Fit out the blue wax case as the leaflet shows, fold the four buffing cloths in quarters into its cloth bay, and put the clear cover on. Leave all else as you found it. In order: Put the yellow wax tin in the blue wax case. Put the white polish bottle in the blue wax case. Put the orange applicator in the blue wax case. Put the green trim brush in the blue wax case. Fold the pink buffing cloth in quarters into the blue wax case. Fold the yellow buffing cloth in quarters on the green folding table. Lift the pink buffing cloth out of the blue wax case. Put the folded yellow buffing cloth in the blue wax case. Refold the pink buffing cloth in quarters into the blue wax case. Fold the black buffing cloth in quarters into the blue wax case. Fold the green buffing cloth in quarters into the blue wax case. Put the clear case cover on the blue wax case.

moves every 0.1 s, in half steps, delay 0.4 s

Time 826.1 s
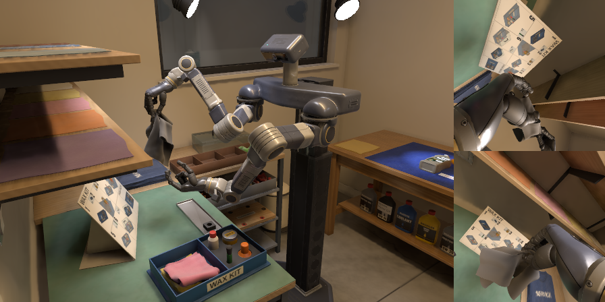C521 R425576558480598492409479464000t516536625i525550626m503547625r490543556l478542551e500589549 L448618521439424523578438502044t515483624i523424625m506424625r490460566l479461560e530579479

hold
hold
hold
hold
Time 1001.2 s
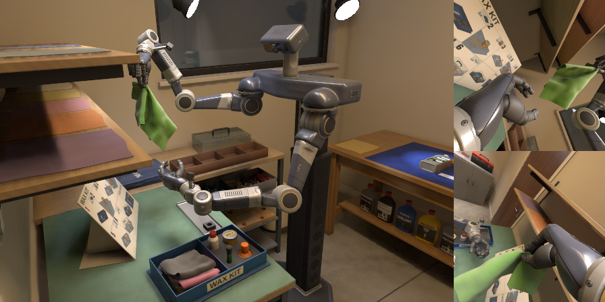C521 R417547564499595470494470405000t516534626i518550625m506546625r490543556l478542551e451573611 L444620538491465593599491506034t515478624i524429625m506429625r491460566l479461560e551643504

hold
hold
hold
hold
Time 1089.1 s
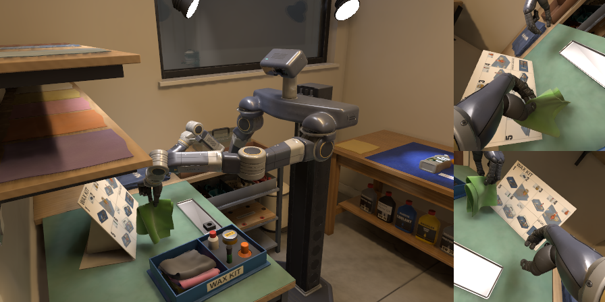C521 R432653586492597479418481445031t515524624i523569625m506570626r490541566l478539559e495666646 L428649510491600498549503413001t516462623i524446625m506447624r490457556l478458551e519602491

L518504473
L520502473502502500500
L521502476502502500500
Re498500500 L521504478e508498489
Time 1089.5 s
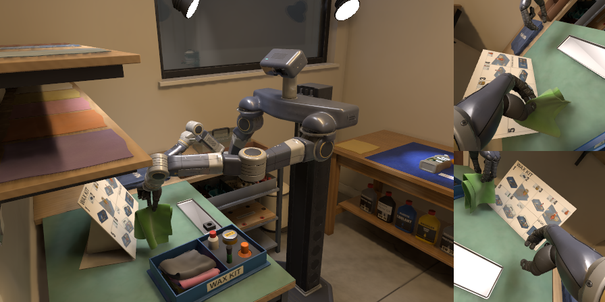C521 R432653586492597479418481445031t515524624i523569625m506570626r490541566l478539559e495666646 L429651503488599497546502411001t516462623i524446625m506447624r490457556l478458551e520603489

L521504478500502500500
L521502478502502500500
L525502478506498501500
L527502479506496501500
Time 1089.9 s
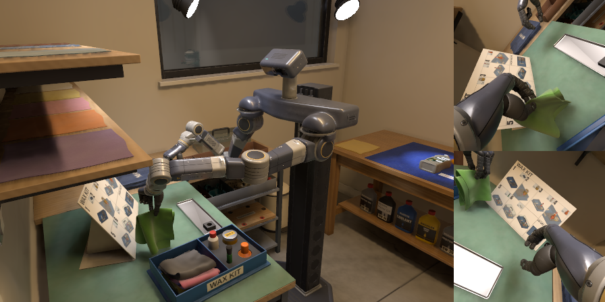C521 R432653586492597479418481445031t515524624i523569625m506570626r490541566l478539559e495666646 L433652497488599498544503410001t516462623i524446625m506447624r490457556l478458551e523603486

L527502479504496501500
L526504481504496501500
L524504482506496499500
L524504480506496499500
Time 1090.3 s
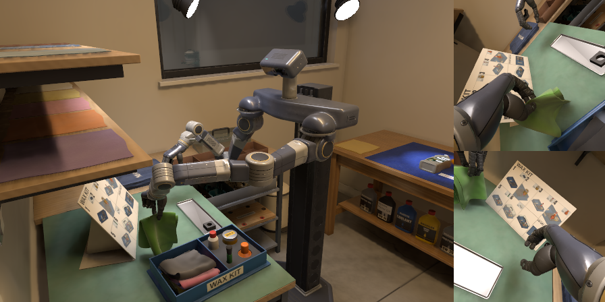C521 R432653586492597479418481445031t515524624i523569625m506570626r490541566l478539559e495666646 L437653493487599500545506411001t516462623i524446625m506447624r490457556l478458551e528605480

L526502481506494499500
L529504479506494499500e529502479
L526504481506494499500e526502483
L524502482506494499500
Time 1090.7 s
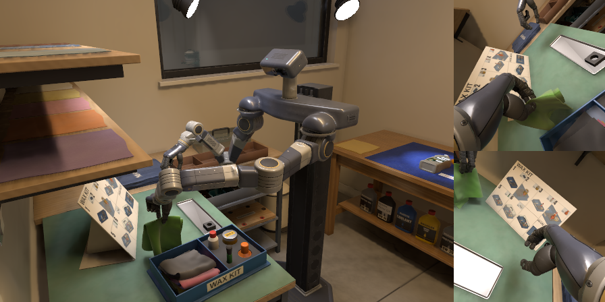C521 R432652585492597479418481445031t515524624i523569625m506570626r490541566l478539559e495666646 L442654488487599504548510413001t516462623i524446625m506447624r490457556l478458551e533607475

L523502484506494499500t502479492
L519504485504494499500
L514502491504496501500
L509498496i497513495m499511494
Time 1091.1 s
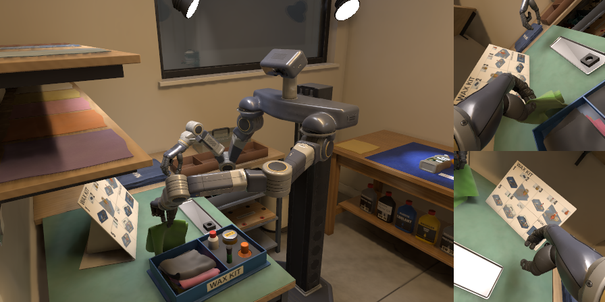C521 R432652585492597479418481445031t515524624i523569625m506570626r490541566l478539559e494666646 L447655485488599507551513415001t516462623i524446625m506447624r490457556l478458551e539608470

L504498499t502479491
hold
Lt502478491
Lm501511495
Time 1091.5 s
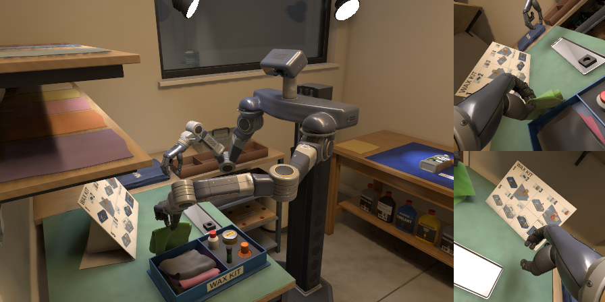C521 R432652585492597479418481445031t515524624i523569625m506570626r490541566l478539559e494666646 L450656482487599510554516418001t516462623i524446625m506447624r490457556l478458551e543609468

hold
L507500497i497513495
L510502492i497514495m500511494
L515506485502498498500
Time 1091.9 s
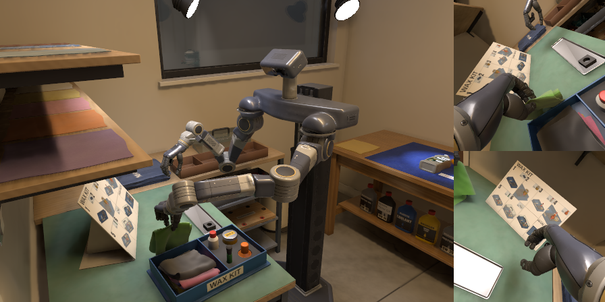C521 R432652585492597479418481445031t515524624i523569625m506570626r490541566l478539559e494666646 L450656482487599510554516418000t516462623i524446625m504448624r490457556l478458551e543609468

L518508481504498499500t502477490m500511494
L518508479504498499500t502476490i497514494m499512494
L521508478
L521508476504498501500
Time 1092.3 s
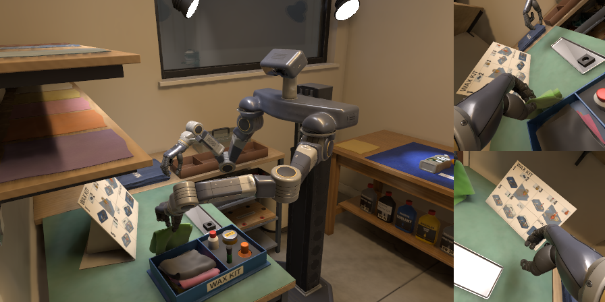C521 R432652585492597479418481445031t515524624i523569625m506570626r490541566l478539559e494666646 L451656480488599511555516418000t516463624i524447626m506448625r490457556l478458551e544610468

L521508478504498501500
L518510479504498499500
L519510477
L521508478502498498500e505500497
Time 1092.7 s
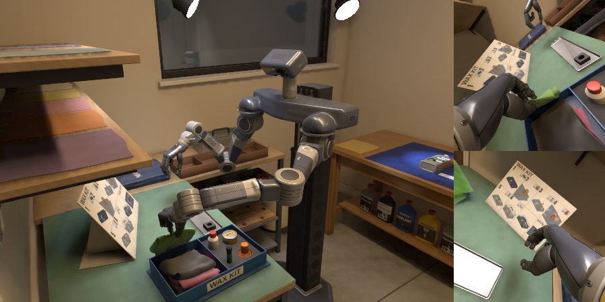C521 R432652585492597479418481445031t515524624i523569625m506570626r490541566l478539559e494666646 L455658475488598514556518419000t515463624i525448625m502449625r490457556l478458551e547612466

L523508476e507496495
L521508476
L519508477
L518506479
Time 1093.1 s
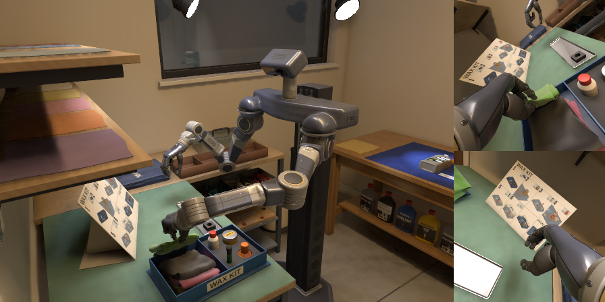C521 R432652585492597479418481445031t515524624i523569625m506570626r490541566l478539559e494666646 L459661470489598516557520421000t514463624i525449625m502449625r490457556l478458551e549613465

L518506479
L519508477
L521508476
L521508476
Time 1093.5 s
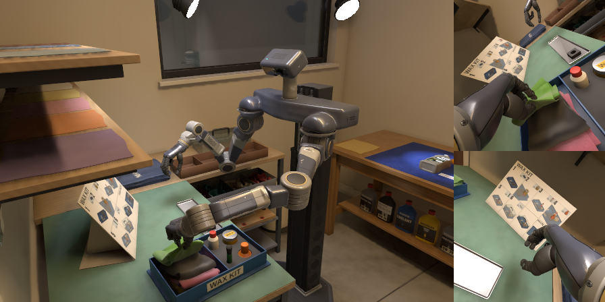C521 R432652585492597479418481445031t515524624i523569625m506570626r490541566l478539559e494666646 L463663464489598516558520421000t514463624i525449625m502449625r490457556l478458551e551614465

L518506479
L516506483
L513504488
L509502494
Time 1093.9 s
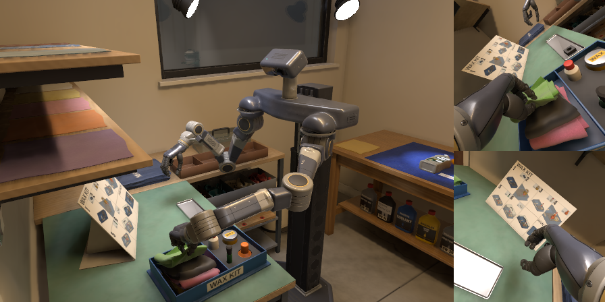C521 R432652585492597479418481445031t515524624i523569625m506570626r490541566l478539559e494666646 L467665459489598516558520421000t514463624i525449625m502449625r490457556l478458551e552615464

hold
hold
hold
hold
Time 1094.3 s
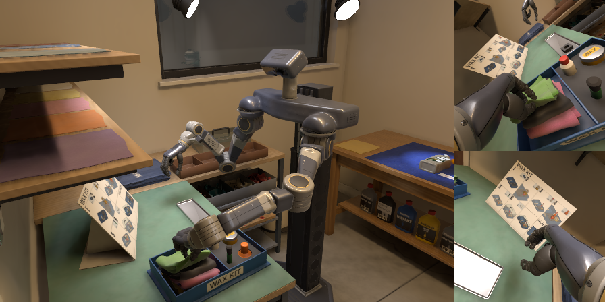C521 R432652585492597479418481445031t515524624i523569625m506570626r490541566l478539559e494666646 L469666456489598516558520421000t514463624i525449625m502449625r490457556l478458551e552615464

hold
L501498504
hold
L502498502
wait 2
L504502499
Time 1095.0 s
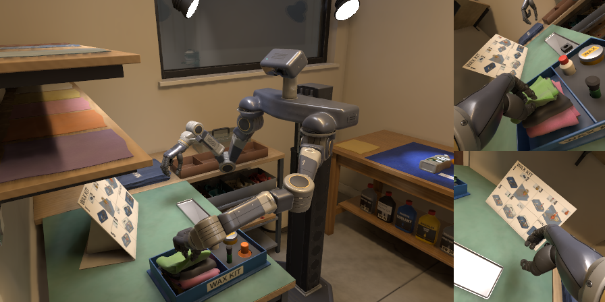C521 R432652585492597479418481445031t515524624i523569625m506570626r490541566l478539559e494666646 L469666456489598516558520421000t514463624i525449625m502449625r490457556l478458551e552615464

L507504497
L509510496498500500500
L511512494
L511514494498500500500
L511514494498500498500
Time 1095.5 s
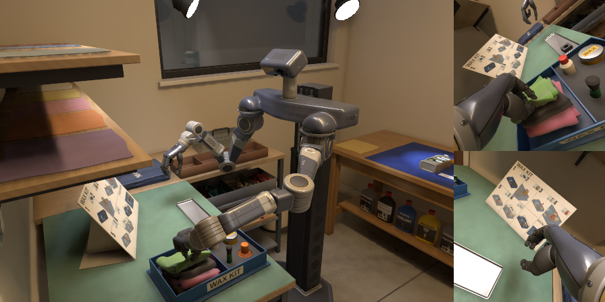C521 R432652585492597479418481445031t515524624i523569625m506570626r490541566l478539559e494666646 L469666456489598516558520421000t514463624i525449625m502449625r490457556l478458551e552616464

L509516494498500498500
L507516495
L507516497496502499500
L507514497496504497500
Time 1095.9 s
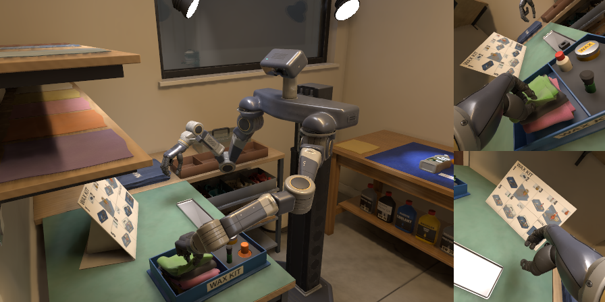C521 R432652585492597479418481445031t515524624i523569625m506570626r490541566l478539559e494666646 L471670454490598515558518420000t514463624i525449625m502449625r490457556l478458551e553617464

L504510499
L502506500498502500500
L502502500
hold
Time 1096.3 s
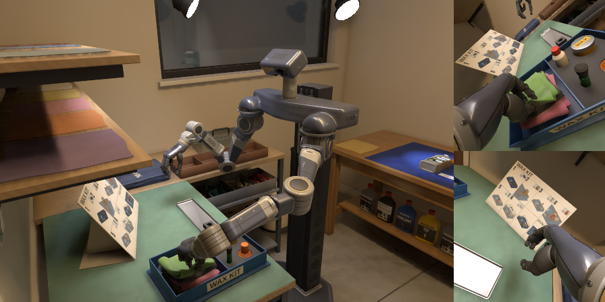C521 R432652585492597479418481445031t515524624i523569625m506570626r490541566l478539559e494666646 L473674453492599513557516419000t514463624i525449625m502449625r490457556l478458551e551618465

hold
hold
Lt503479492i496509496m503509495r500500501
Lt502491497i498499499m503500498r500502503l501502502
Lt501506500i500488500m503488500r500503506l500501504
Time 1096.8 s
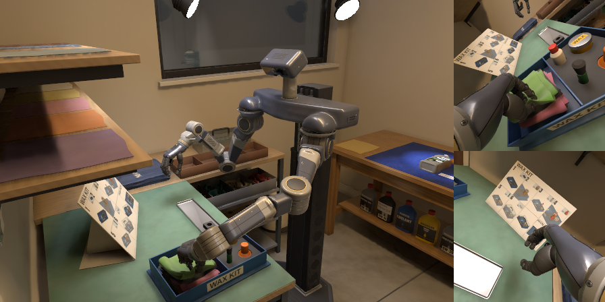C521 R432652585492597479418481445031t515524624i523569625m506570626r490541566l478539559e494666646 L473674453492599513556515419000t514463624i525449625m502449625r490457556l478458551e550618465

Lt500512501i500484501m502484501r500502508l500502505
Lt500514501i499485500m502484501r500501507l500501504
Li499492500m501491501l500500502
Lt500503500i499498499m500498500l501500502
Li500501500
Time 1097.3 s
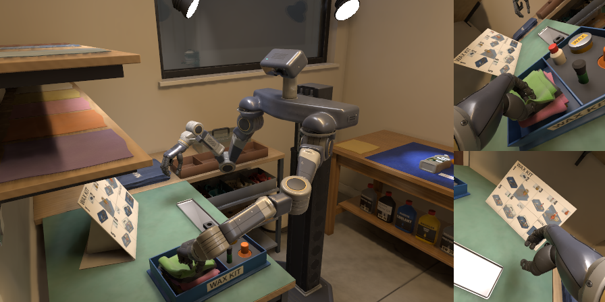C521 R432652585492597479418481445031t515524624i523569625m506570626r490541566l478539559e494666646 L473674452492599512556515419013t515467624i525439625m506439625r490460562l478460555e550618465

Lt500499500l500500502
Ll500500502
hold
hold
L504494503
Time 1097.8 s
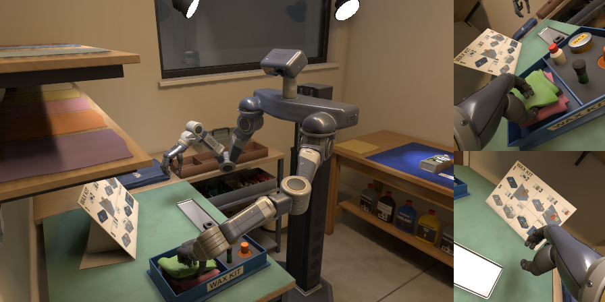C521 R432652585492597479418481445031t515524624i523569625m506570626r490541566l478539559e494666646 L473674453492599513556515419028t515475624i524432625m506432625r490460566l479461560e550618465

L504490503
L502486500
L502482500e498486500
L504480501e501482496
L504480501e500488498
L504478501
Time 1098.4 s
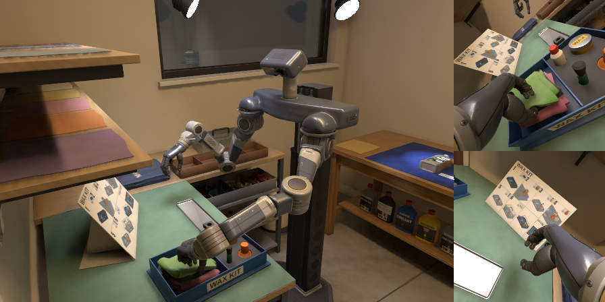C521 R432652585492597479418481445031t515524624i523569625m506570626r490541566l478539559e494666646 L473672452491599512556515419028t515475624i524432625m506432625r490460566l479461560e551617465

L504476501
L504476501
L502478502
L502486502
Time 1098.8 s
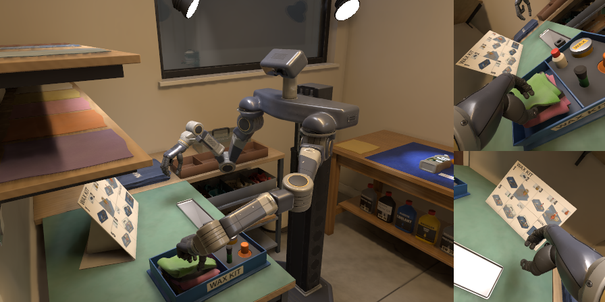C521 R432652585492597479418481445031t515524624i523569625m506570626r490541566l478539559e494666646 L473669452491599512556515419028t515475624i524432625m506432625r490460566l479461560e552614464

hold
hold
hold
L500496512498496498500
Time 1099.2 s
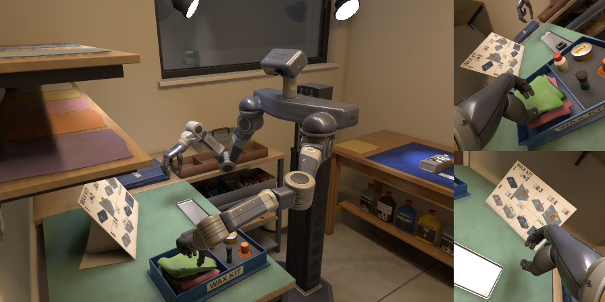C521 R432652585492597479418481445031t515524624i523569625m506570626r490541566l478539559e495666646 L473665452492599512556515419028t515475624i524432625m506432625r490460566l479461560e553613464

L499494524496490497500
L499492538495486497500
L499494547493484495500
L498496551493482495500e531490488
L498500551493484495500e524486491
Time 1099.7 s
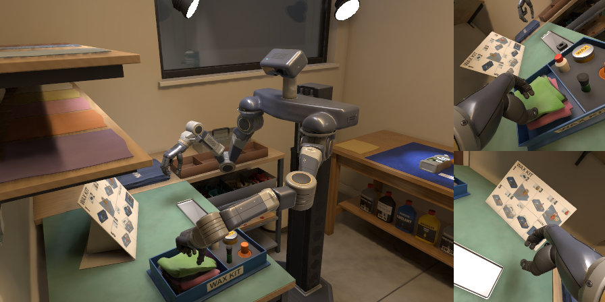C521 R432653585492597479418481445031t515524624i523569625m506570626r490541566l478539559e495666646 L472664454493599511559513421028t515475624i524432625m506432625r490460566l479461560e556613462

L498504553495486495500e515492495
L498510553497488495500e509496498
L499510549496488497500e505494497
L499510545496488497500e507492497
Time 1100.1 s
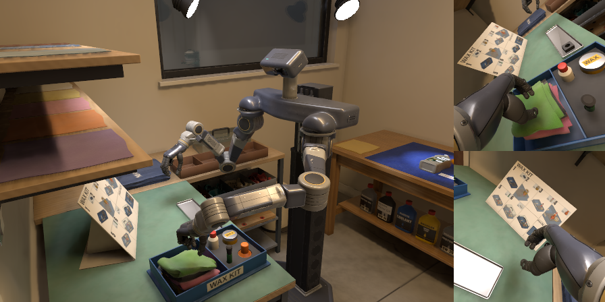C521 R432652585492597479418481445031t515524624i523569625m506570626r490541566l478539559e495666646 L472664465496600505569506428028t515475624i524432625m506432625r490460566l479461560e564611459

L499508536496490497500
L499506526496494497500
L499502514
L501500504
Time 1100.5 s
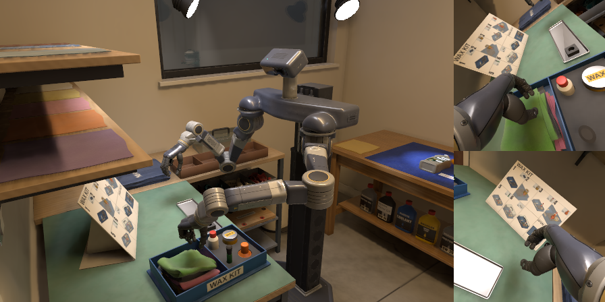C521 R432653585492597479418481445031t515524624i523569625m506570626r490541566l478539559e494666646 L471666475499600502576502435028t515475624i524432625m506432625r490460566l479461560e566609459

hold
hold
hold
hold
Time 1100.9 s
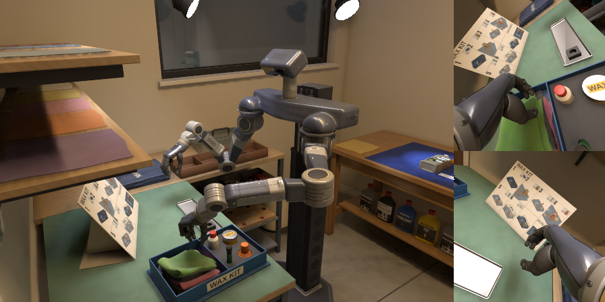C521 R432652585492597479418481445031t515524624i523569625m506570626r490541566l478539559e494666646 L471667478500600500577500437028t515475624i524432625m506432625r490460566l479461560e566608459

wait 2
Lt504498500i501496501m500499500
Lt528485497i502477500m500488503r500501504l500500501
Lt547466485i503452492m500458502r498491534l499500516
Lt546448469i502442480m499430487r494450554l493478540
L502498500t521441457i501453476m498434477r493405533l482435536
Lt496452462i500471479m498457474r494405497l482420509
Lt486472478l485440486
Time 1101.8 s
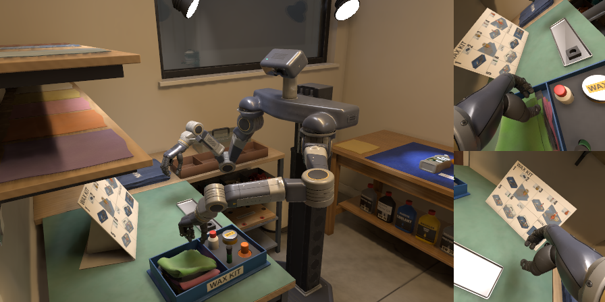C521 R432652585492597479418481445031t515524624i523569625m506570626r490541566l478539559e494666646 L471667478500600500577500437035t543462622i526408626m506416629r490462575l478462563e566608459

Lt492490493i499499499m500495495
Lt496506506i493523518m499521515r500504503l498496496
Lt494521512i490555529m499568522r502549521l502521513
Lt483534512i493581521m501600490r506591502l512562512
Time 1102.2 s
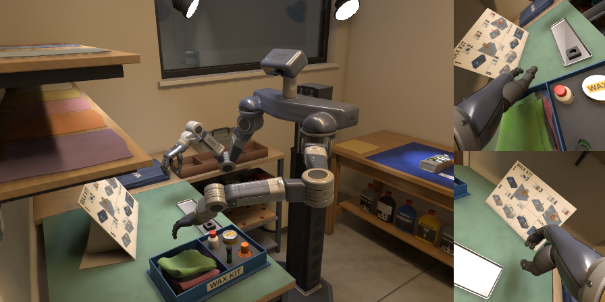C521 R432652585492597479418481445031t515524624i523569625m506570626r490541566l478539559e494666646 L471667478500600500577500437030t560398575i527358599m504348603r482358601l459381589e566608459

Lt468542502i497569508m502581459r507589463l518577482
Lt465542498i501543497m504540452r505552451l515557460
Lt468543496i501518496r502514467l510521462
Lt472541493i500508498m500502491
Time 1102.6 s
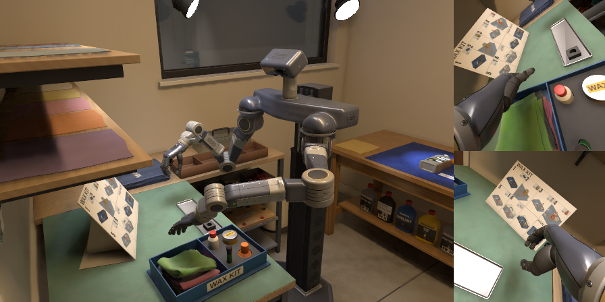C521 R432652585492597479418481445031t515524624i523569625m506570626r490541566l478539559e494666646 L471667478500600500577500437000t559411584i517410628m502416623r485408620l462405602e566608459

Lt473540492i499506498r500500494l501499494
Lt473542490i499506498r500500495
Lt475541491i498507498
Lt485545484i498504499
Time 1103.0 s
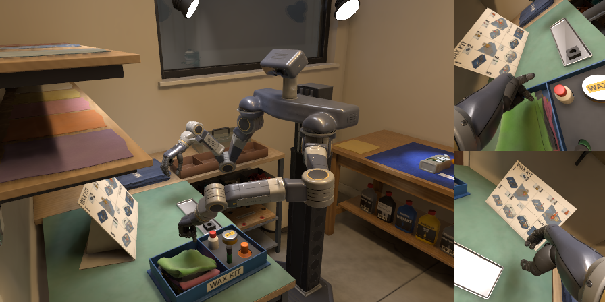C521 R432652585492597479418481445031t515524624i523569625m506570626r490541566l478539559e494666646 L471667478500600500577500437000t552413590i516445626m506456576r490460571l478462562e566608459

Lt489535494i498503499
Lt493512500i498501499
Lt497502498
Lt498502499
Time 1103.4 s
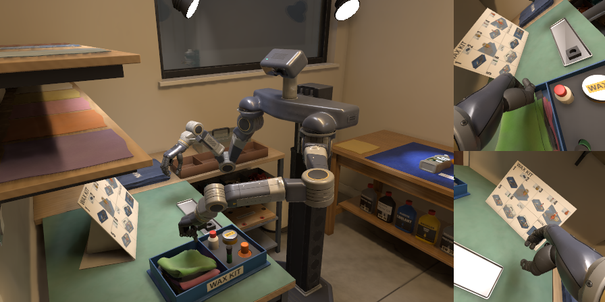C521 R432652585492597479418481445031t515524624i523569625m506570626r490541566l478539559e494666646 L471667478500600500577500437000t531444582i517450625m506456575r490460566l478461559e566608459

L502504500t498501499i498500500
L502514500i499501500
L500524500
L500528502t499500500
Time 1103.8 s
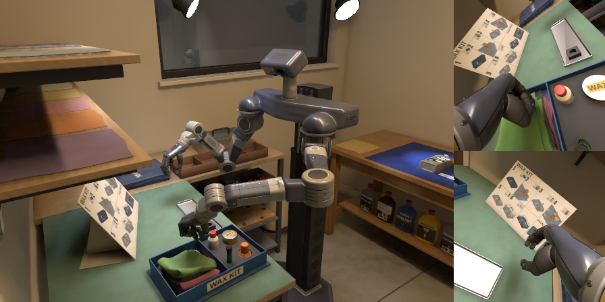C521 R432652585492597479418481445031t515524624i523569625m506570626r490541566l478539559e494666646 L471667478500600500577500437000t524456580i517451625m506456575r490460566l478461559e566608459

L502526502
L504524501t499500500i500501500
L502520500t499500500
L502516500
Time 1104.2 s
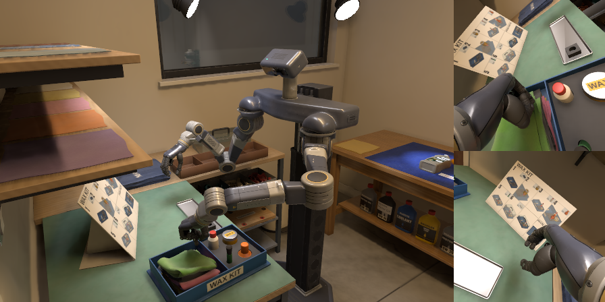C521 R432652585492597479418481445031t515524624i523569625m506570626r490541566l478539559e494666646 L471672478500600500577500437000t523456580i517451625m506456575r490460566l478461559e565611459

L502512502e496502501
L500508502
L499504504
L499502506
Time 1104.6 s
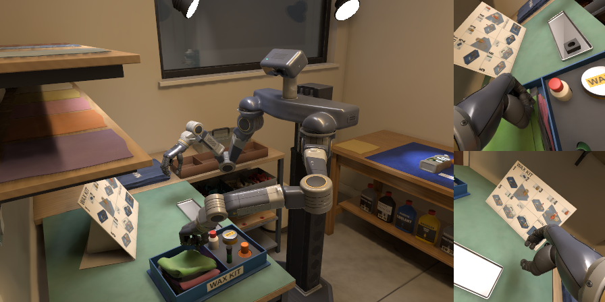C521 R432652585492597479418481445031t515524624i523569625m506570626r490541566l478539559e494666646 L471677478500600500577500437000t521456580i517453624m506456575r490460566l478461559e565614460

L496500507
L494500509
L494500509
L494500511
